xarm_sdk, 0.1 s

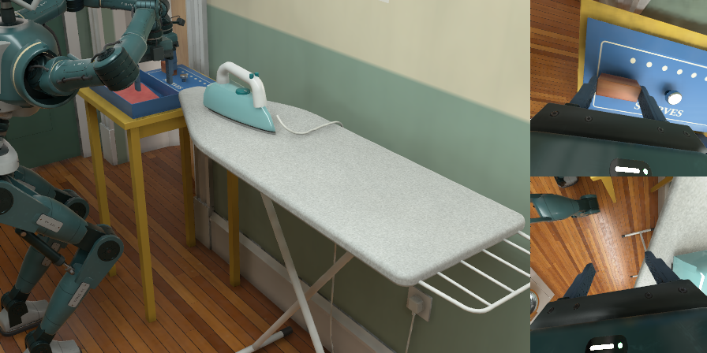R 315 -302 170, 0 0 -100, 100 0 0, 88. L 605 163 48, 10 0 -99, 0 -100 0, 69. Base. Camera -471 -1943 809, 52 72 -46, 81 -58 0
right.set_servo_cartesian([315.4, -302.2, 170.4, -180.0, -0.1, 90.2])
right.set_gripper_position(683)
left.set_servo_cartesian([604.9, 162.9, 48.4, 179.8, -5.8, 0.2])
left.set_gripper_position(532)
base.move(0.0, 0.0, 0.0)

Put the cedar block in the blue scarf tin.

left.set_servo_cartesian([603.1, 159.7, 57.4, 179.8, -5.8, 2.2])
left.set_gripper_position(455)
base.move(0.0, 0.1, 0.0)
